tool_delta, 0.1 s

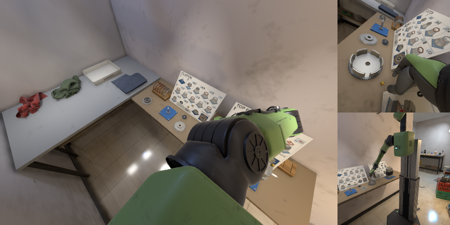R 353 775 407, -3 99 -11, -50 8 86, 17, tips 15 24 125, 15 69 126, 6 44 74, -10 40 66. Base. Head -49 54. Camera 845, 0 81 58, 100 0 0

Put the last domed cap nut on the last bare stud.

R507501523494498502491t500508498i501492498m500500499r500500499 B500500500 E500500
